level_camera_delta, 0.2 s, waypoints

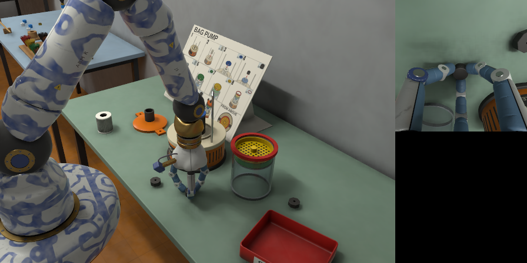R -19 646 741, 0 100 0, -11 0 99, 21, tips 0 -20 146, 15 9 146, -16 9 146. Base. Camera 665, 0 53 85, 100 0 0

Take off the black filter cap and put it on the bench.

R500500500500500500502t500499500i501501500m500500500 B500500500
